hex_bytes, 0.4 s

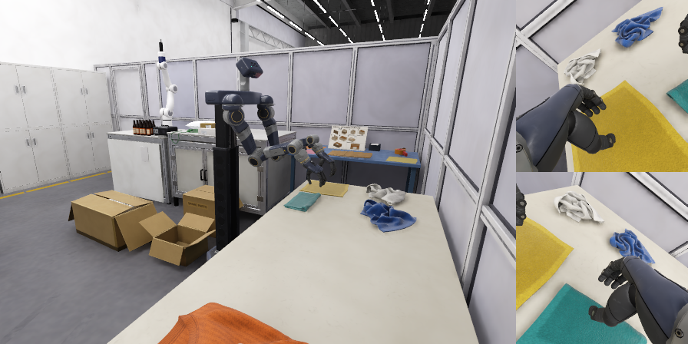R 326 444 1470, 7 99 12, 92 -2 -39, 47, tips 15 16 124, 21 78 125, 4 78 125, -12 78 122, -28 80 109. L 428 444 1663, -6 99 -12, -84 1 54, 46, tips 15 -16 125, 21 -78 126, 4 -77 126, -12 -79 121, -28 -80 110. Base. Camera 1346, 0 25 97, 100 -1 0

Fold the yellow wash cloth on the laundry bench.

80F8018008017F780082C8008008008008008008008008008008008008008008007F08018008018098008588008008008008008008008008008008008008008008007FED02806
